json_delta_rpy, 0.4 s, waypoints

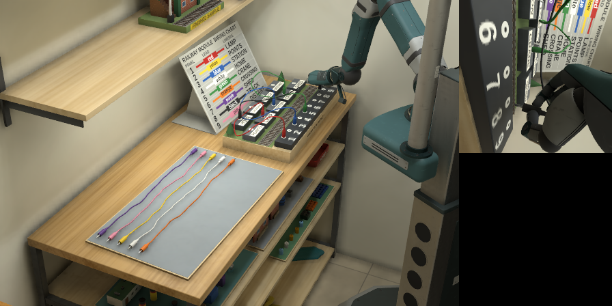R 640 -74 924, 55 -58 -60, 76 64 7, 1, tips 18 34 106, 19 56 108, 6 45 63. Base. Camera -1200 1541 2102, 71 -47 -52, -55 -84 0

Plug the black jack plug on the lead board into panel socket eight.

{"arm": {"position": {"x": 0.5, "y": 0.3, "z": -11.2}, "rotation": {"roll": 0.3, "pitch": -0.6, "yaw": -0.3}, "grip": 0.00, "thumb": {"thumb_x": 0.3, "thumb_y": 6.3, "thumb_z": -3.1}, "index": {"index_x": 1.1, "index_y": -6.3, "index_z": -3.7}, "middle": {"middle_x": 0.0, "middle_y": 0.0, "middle_z": 0.3}}}
